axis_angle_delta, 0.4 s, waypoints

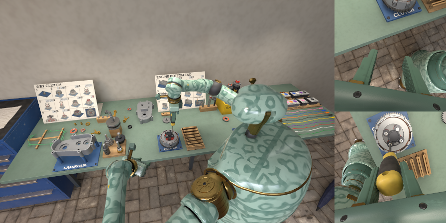R 464 4 260, 2 0 -100, 73 -68 2, 32. L 403 274 174, 22 -63 -74, -94 -34 1, 42. Base. Camera 34 467 865, 54 -52 -67, -70 -71 -1

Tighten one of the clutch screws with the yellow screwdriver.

right position: 0.1 -0.1 0.8; rotation: -0.02 0.00 1.00 43.6; gripper: 2.2
left position: -0.1 0.1 0.1; rotation: 0.53 -0.65 0.55 0.8
base: 0.0 -0.1 0.1
